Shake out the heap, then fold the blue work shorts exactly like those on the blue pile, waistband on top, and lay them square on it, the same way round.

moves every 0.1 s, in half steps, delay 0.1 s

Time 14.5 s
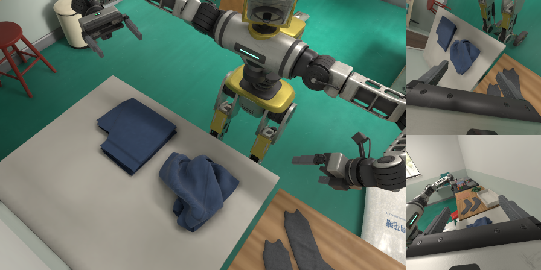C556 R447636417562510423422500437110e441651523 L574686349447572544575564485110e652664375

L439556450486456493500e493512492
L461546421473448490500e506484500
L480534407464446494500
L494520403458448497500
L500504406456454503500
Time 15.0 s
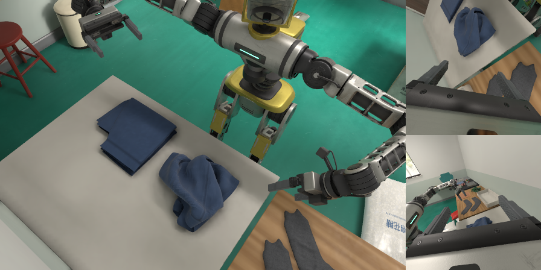C556 R447636417562510422422500437110e441651523 L560700335437577511578563506110e650668374

R500500500 L504488410455460509500e515464517
L507474420455466515500e517468521
L506458434453474521500e516466525
L499444448450484525500e515472523
L484430463444498526500e511486517
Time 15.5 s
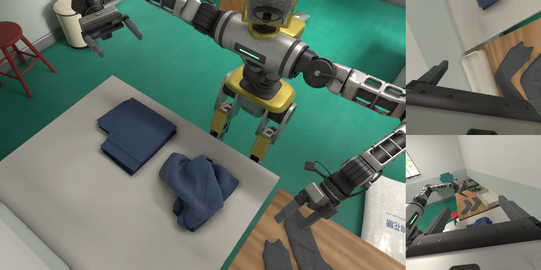C556 R447636417562510423422500437110e441651523 L561696313434563458567574504110e654659379

L459404475432516526500e502504502
L435386490417530521500e491526483
L424384499407534516500
L423402507409532510500
L425430511417528507500
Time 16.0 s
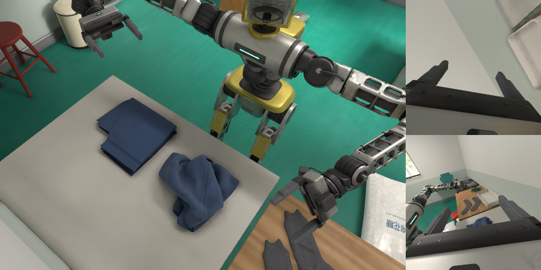C556 R447636417562510422422500437110e441652523 L547670307416510446545568442110e653662377

L427458519426526505500
L424482531432526502500
L419504543436528496500
L414516557438530494500
L414528567438532492500
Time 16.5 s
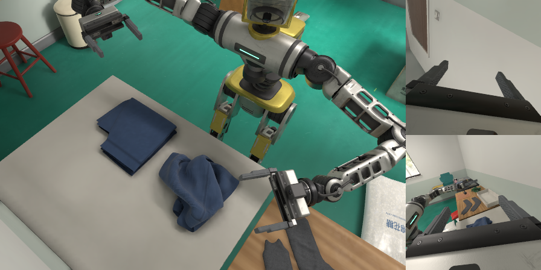C556 R448636417562510422422500437110e441651523 L526660315405478477521511403110e640675365

L417540575441534488500
L421550581441536484500
L424560583441538482500
L433570580441540482500e431506476
L443578576441540480500e433502480
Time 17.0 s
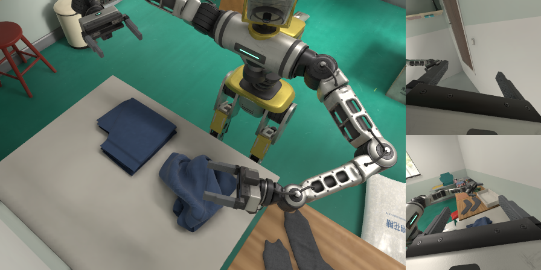C556 R448636417562510422422500437110e441651523 L503672336403489521486455412110e622679356

L451584569443538476500e433494482
L462584560446538474500e433488484
L471586550446538474500e435486488
L480586537446536472500e435480490
L488582523448534473500e440480494
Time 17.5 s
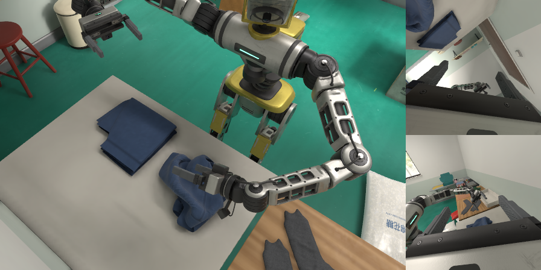C556 R447636417562510422422500437110e441651523 L490695355420529552447426460110e602678351

L497576512450532473500e442480496
L502568500452528471500e444478498
L505560488454526471500e448474501
L507552480456524473500e450476503
L510542475458522473500e454478505
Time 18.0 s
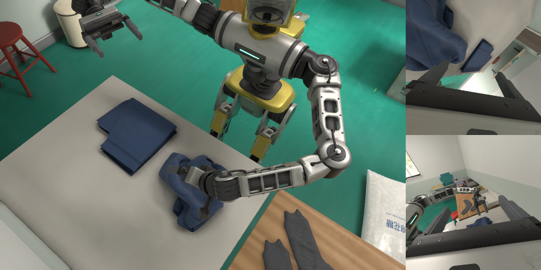C556 R447636417562510422422500437110e441652523 L489715357449572547423437514110e587672350

L512532469460520473500e459480507
L512524465461518475500
L512516465465514478500
L510510465469512480500
L510504465471510482500e474488506
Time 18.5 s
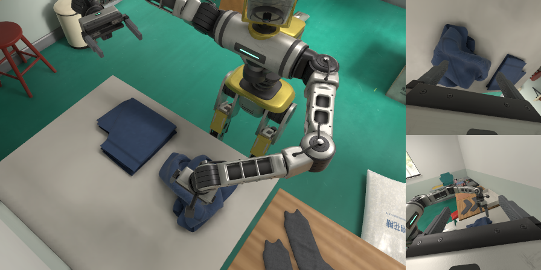C556 R447636417562510422422500437110e441651523 L492724348476595522418468547110e576666352

L508500468475508484500
L508496472479506487500
L506494476481506489500
L503494482485504489500
L503496486489502491500
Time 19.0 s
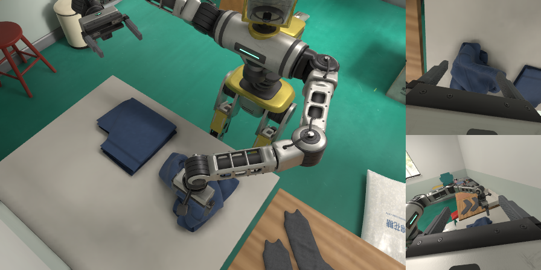C556 R447636417562510423422500437110e441651523 L495724340492600501419493558110e570662354

L503496490492502495500
L502498494
hold
L500500500500500500500
hold
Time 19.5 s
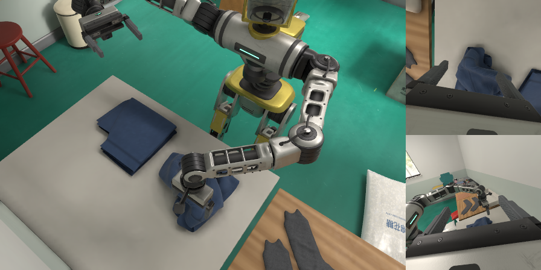C556 R447636417562510423422500437110e441651523 L495723338496600495420500560110e568661355

hold
L498512500500500500496
L498528498500500500488
L498542494
L497550492500500500493
L496556494
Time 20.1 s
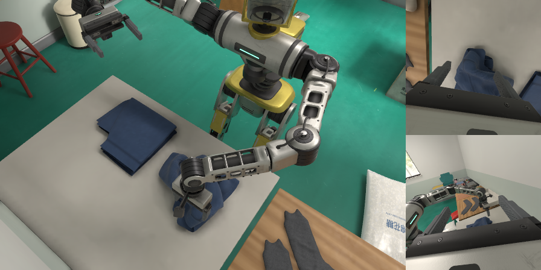C556 R447636417562510422422500437110e441651523 L495730337496600495420500560091e567664355

L496558496500500500492
L498556496
L498556494498500500496
L498556496
L498556498
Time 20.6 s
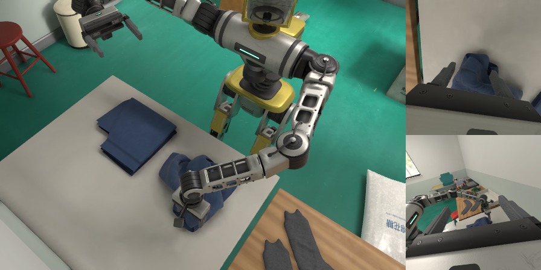C556 R448636417562510422422500437110e441651523 L494746335496600494420500560079e564672357

L498556498
L498554498
L498544498
L500532500
L500516500
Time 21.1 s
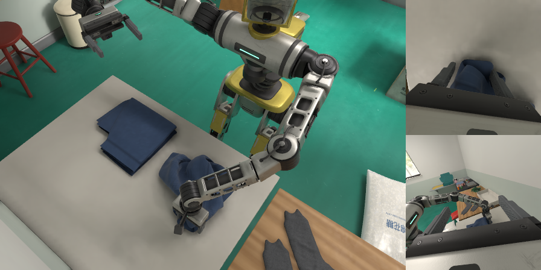C556 R447636417562510422422500437110e441651523 L494759335496600494420500560079e560680360

hold
hold
L502504500500500500481
hold
hold
hold
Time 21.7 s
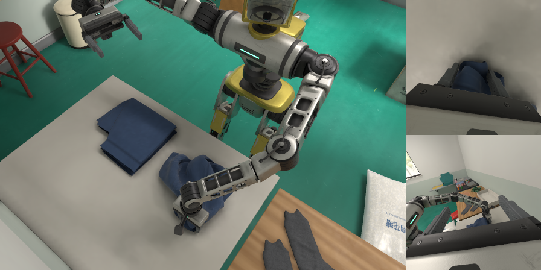C556 R448636417562510423422500437110e441651523 L493760335496600494420500560060e560682360

L502502498500500500490
L502502498500500500490
L502502500500500498493
hold
hold
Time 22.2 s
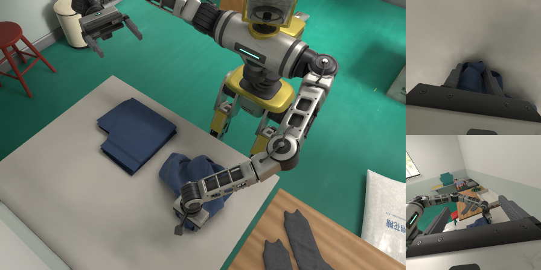C556 R448636417562510423422500437110e441651523 L494760335496600495420500560044e560682360

hold
L500502498500500500490
L500502498500500500490
L502502500500498500492
hold
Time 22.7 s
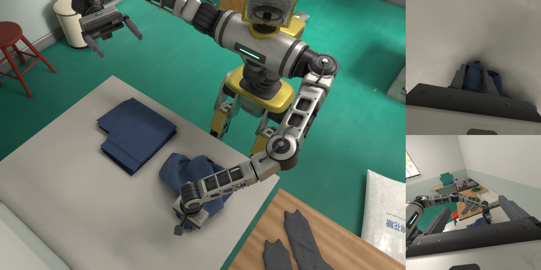C556 R447636417562510422422500437110e441651523 L493760335496600495420500560027e560682360

hold
hold
L502502498500500500490
L502502498500500500490
L502504498500500498492
hold
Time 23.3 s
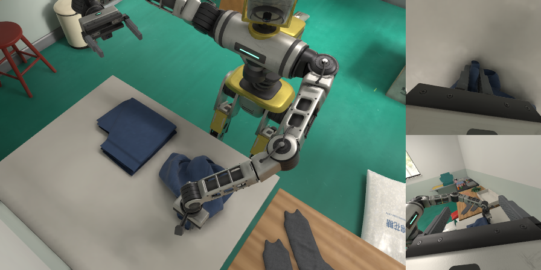C556 R448636417562510423422500437110e441651523 L494760335495600495420499560019e560681360

L502504500
hold
L502504500498500500493
L502504500500500500493
L502504498500500500494
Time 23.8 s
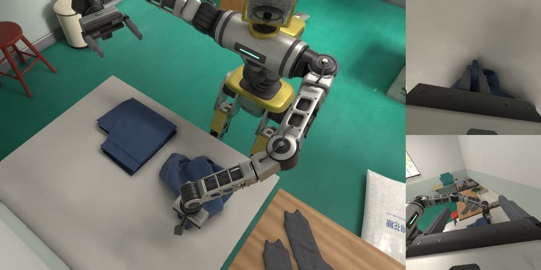C556 R448636417562510423422500437110e441651523 L494760335496600494420500560012e560681360

L502506500500500500494
L502506500500500500494
hold
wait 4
L502488502500502498500
L502468504500506498500
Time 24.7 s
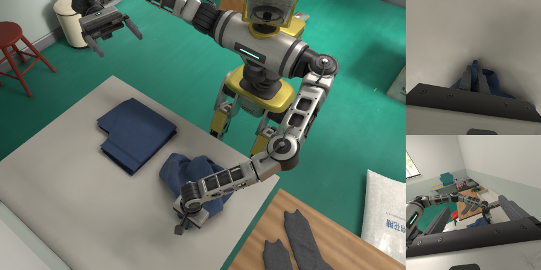C556 R448636417562510422422500437110e441651523 L493760335495600494420499560011e560681360

L501446508500510500500
L501428512500514500500
L501422512500514498500
L501422512500514498500
L501422512500514500500
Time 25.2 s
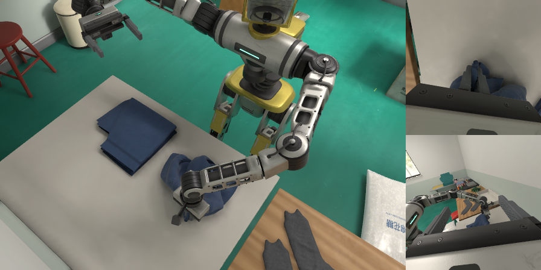C556 R448636417562510423422500437110e441651523 L494745337496600494426500567010e565673357

L501422512502514500500
L503424512502514498500
L503426512500514500500
L501428512500518504500
L501428514499520508500
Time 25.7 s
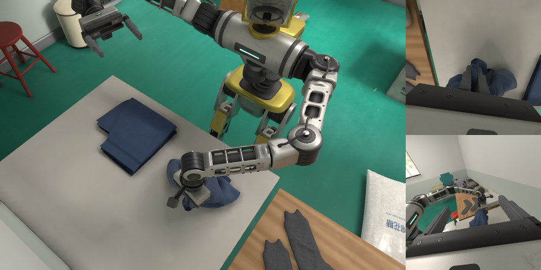C556 R447636417562510423422500437110e441651523 L494724341494600495436500577010e569662355

L499428514497522512500
L499428512497524514500
L499428512497522516500
L501428514499522516500
L501428514499524514500
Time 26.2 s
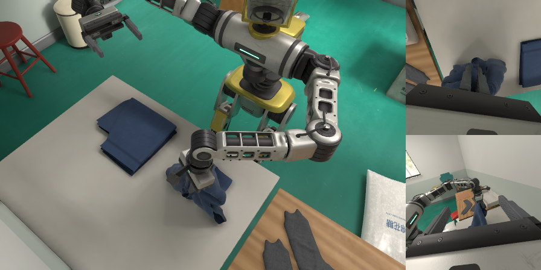C556 R447636417562510423422500437110e441651523 L494704344481598494453496588010e576654353

L499428514497524514500
L499428514497522514500
L501428514497522514500
L503430516497524514500
L501430516497524516500
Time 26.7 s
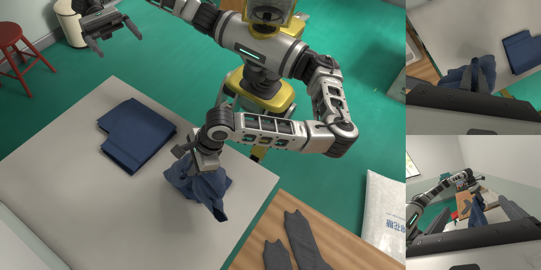C556 R447636417562510423422500437110e441651523 L494684348467594497475494597010e583648352

L501430516499522516500
L501428514499522514500
L503428514497524514500
L503430516497524516500
L503432516497522516500
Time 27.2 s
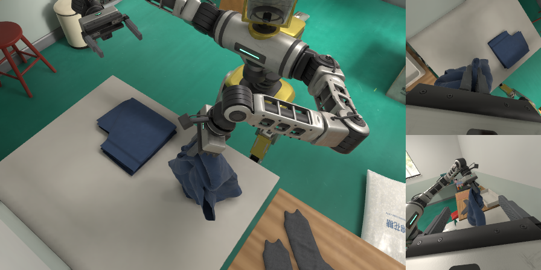C556 R447636417562510423422500437110e441651523 L495664352453588504498495600009e587644353

L503432516497522514500
L505432518497524514500
L505430518497524514500
L505432516497524514500e499480508
L503432516497524516500e499480508
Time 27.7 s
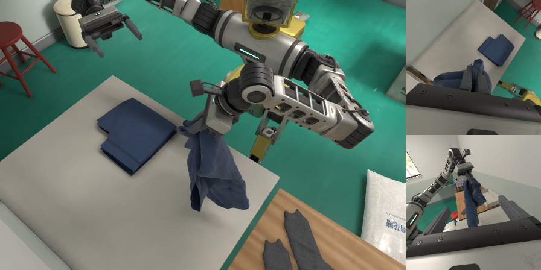C556 R447636417562510423422500437110e441651523 L496645357443581513520499598009e588640354

L505434518497522516500
L507434518499522514500
L507434518497524514500
L505436516497522514500
L505448514497518512500
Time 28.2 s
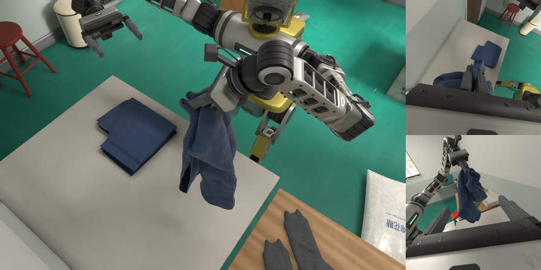C556 R447636417562510423422500437110e441651523 L498627362435572524541506591009e586635356

L505464510497514510500
L504482506
hold
hold
hold
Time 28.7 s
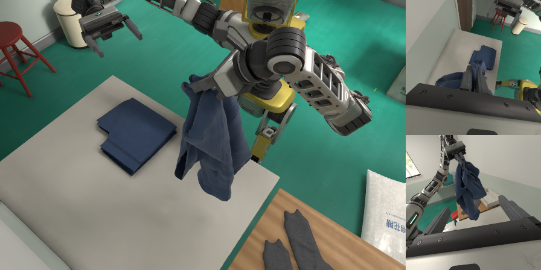C556 R447636417562510423422500437110e441651523 L499619364433568530550511586009e585633358

hold
hold
hold
hold
hold
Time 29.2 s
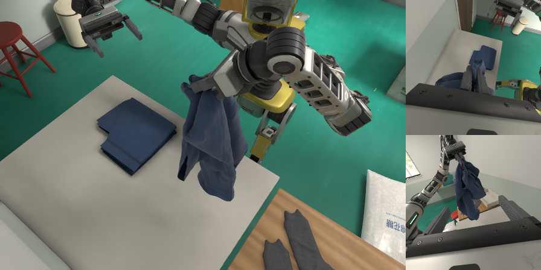C556 R447636417562510423422500437110e441651523 L499619364433568530549511586009e585633358

hold
hold
hold
hold
hold
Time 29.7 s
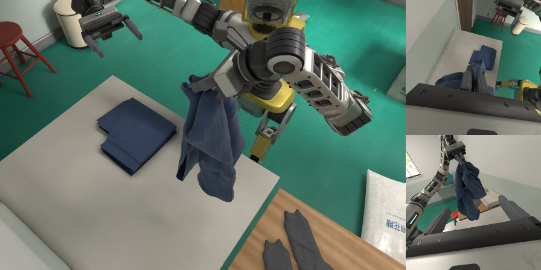C556 R447636417562510423422500437110e441651523 L499619364433568530549511586009e585633358

hold
hold
hold
hold
hold
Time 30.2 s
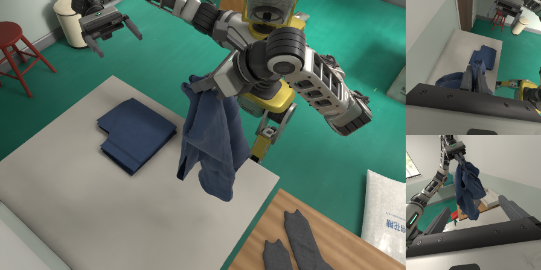C556 R447636417562510423422500437110e441651523 L499619364433568530549511586009e585633358

hold
hold
hold
hold
hold
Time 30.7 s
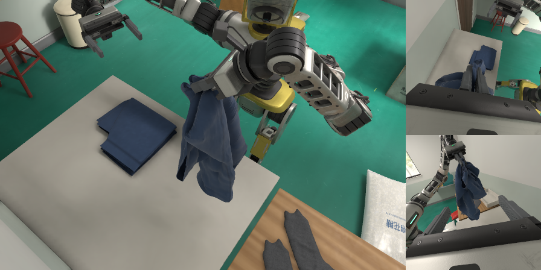C556 R447636417562510423422500437110e441651523 L499619364433568530549511586009e585633358

hold
hold
hold
hold
hold
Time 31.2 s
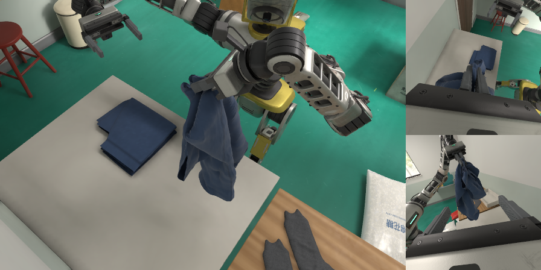C556 R447636417562510423422500437110e441651523 L499619364433568530549511586009e585633358

hold
hold
hold
hold
hold
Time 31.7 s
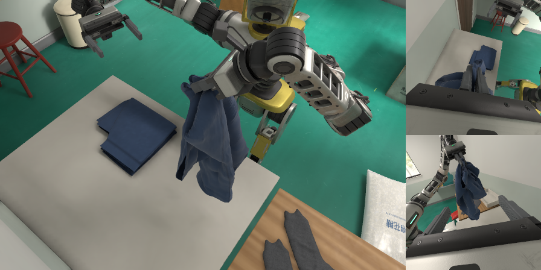C556 R447636417562510423422500437110e441651523 L499619364433568530549511586009e585633358

hold
hold
hold
hold
hold
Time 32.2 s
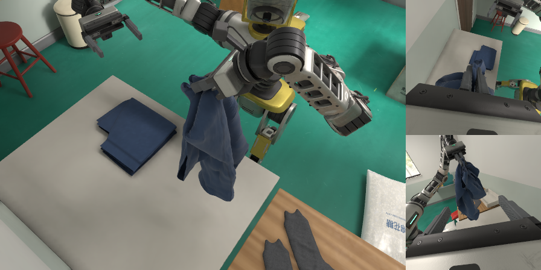C556 R447636417562510423422500437110e441651523 L499619364433568530549511586009e585633358

hold
hold
hold
hold
hold
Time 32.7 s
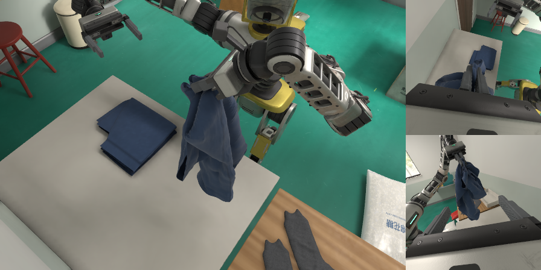C556 R447636417562510423422500437110e441651523 L499619364433568530549511586009e585633358

hold
hold
hold
hold
R513502491498500498495
R529508480496498498486
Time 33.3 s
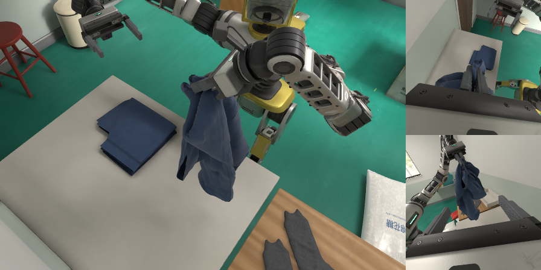C556 R447636417562510423422500437110e441651523 L499619364433568530549511586009e585633358

R546512467496494496500
R557516458494494494491
R563516456492494493500
R563516458494494496491
R563516458494494494500
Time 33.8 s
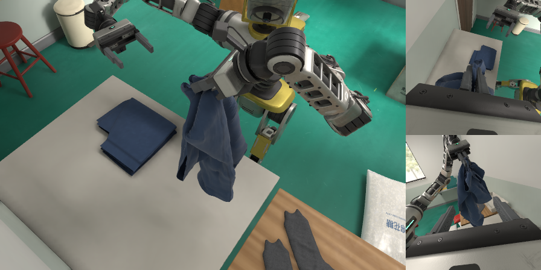C556 R460640407566504425425500434087e439650518 L499619364433568530549511586009e585633358

R563516456492494493491
R561516456492494493500
R561516456494492494491 L500498500500502500500
R563516456494492494500e490498443
R561516458494494496495e492500443
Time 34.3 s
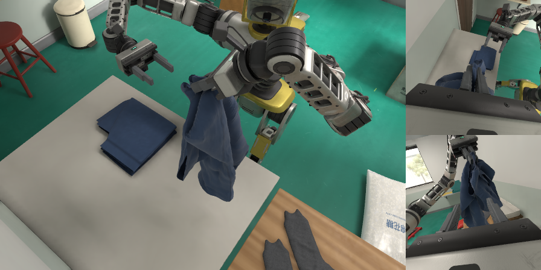C556 R478644395571495430429500429060e435649506 L499619364433568530550511586009e584633358

R548512467494496496500e493508453
R533508478496496496500
R517506489498498498500
hold
hold
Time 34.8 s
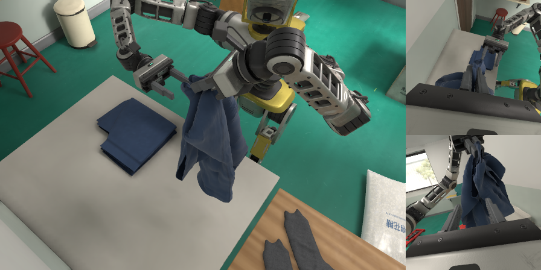C556 R489647387573490433433500426055e434650494 L498619364433568530550511586009e584633358

hold
hold
hold
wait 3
R506506496498498500500
R513514491498496498496
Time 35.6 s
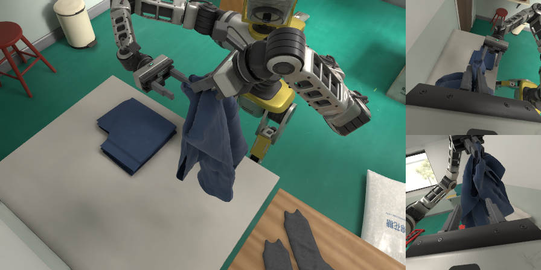C556 R489647387573490433432500426055e434650495 L498619364433568530550511586009e584633358

R517522483498496496500
R523526479496494496500
R527524478494492496500
R527518478494494494496
R529514478496494494500
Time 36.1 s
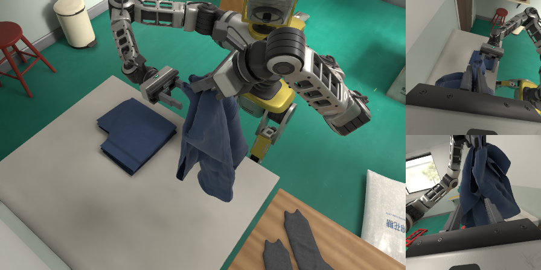C556 R495653382576485437437500423051e433656486 L498619364433568530550511586009e584633358

R529510478496494496500
R532504476496496498500e507506458
R534500474498496498500
R536494474
R534492476
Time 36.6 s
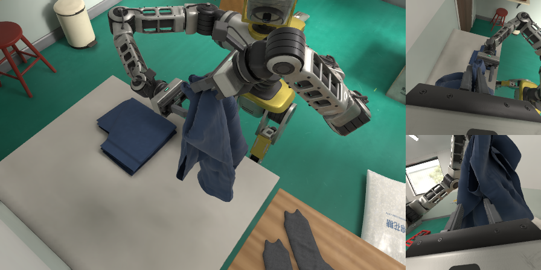C556 R503655376579480442441499420047e434659475 L498619364433568530550511586009e584633358

R523488483
R513482491
R506468496500502500497
R504458498
R502460500
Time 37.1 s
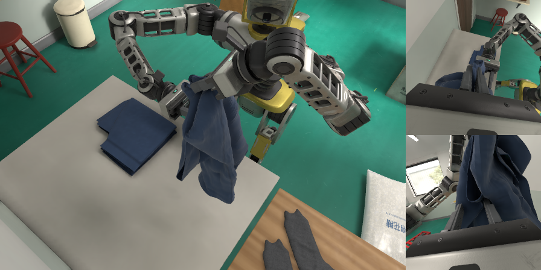C556 R509650371579480441440500420044e436658469 L498619364433568530550511586009e584633358

R500470500
R500484500
hold
R500500500500500500503
hold
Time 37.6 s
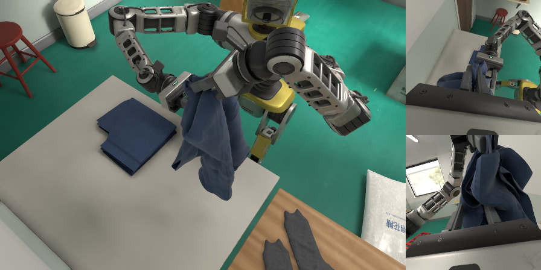C556 R509644371579480441440500420044e436654469 L498618364433568530550511586009e584633358

hold
hold
hold
hold
hold
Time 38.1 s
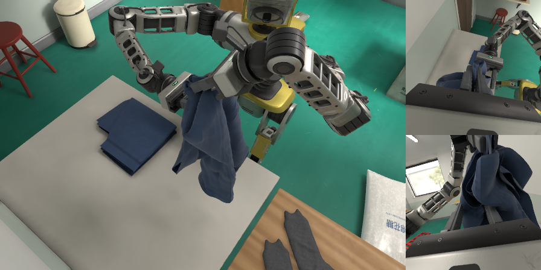C556 R509644371579480441440500420047e436654469 L498619364433568530550511586009e584633358

hold
hold
hold
R500500500500500500497
hold
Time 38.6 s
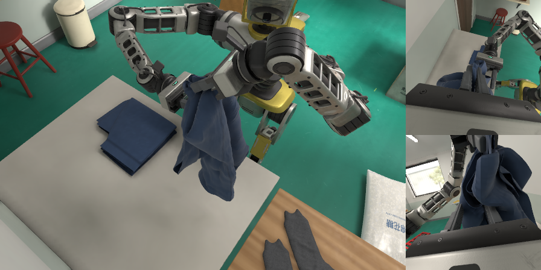C556 R509644371579480441440500420047e436654469 L498619364433568530550511586009e584633358

hold
hold
hold
hold
R502498500500500500503
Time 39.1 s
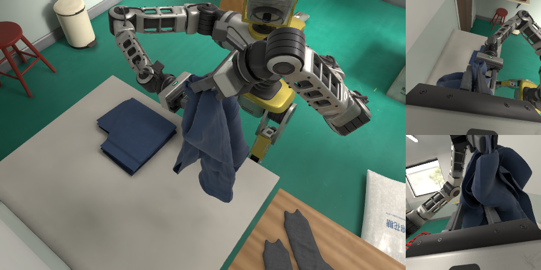C556 R509644371579480441440500420044e436654469 L498619364433568530550511586009e584633358

hold
hold
R500500502
hold
hold
hold
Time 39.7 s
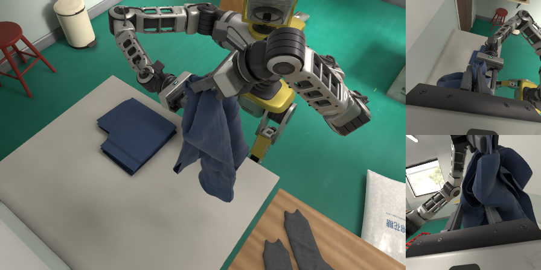C556 R509643371579480441440500420047e436654469 L498619364433568530550511586009e584633358

hold
hold
hold
hold
hold
